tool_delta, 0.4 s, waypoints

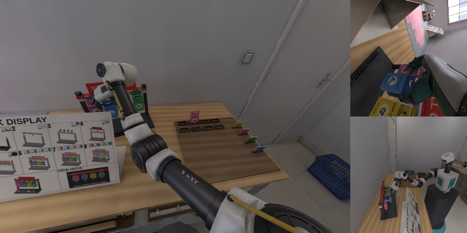R -313 340 497, -21 85 48, -91 0 -41, 57, tips 15 11 125, 24 83 126, 7 82 125, -10 41 66, -22 39 59. Base. Head -31 33. Camera 539, 4 62 78, 100 -6 0

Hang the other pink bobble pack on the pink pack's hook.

R496500499496500495477t500511500i500487500m500488500r500499500l500500499
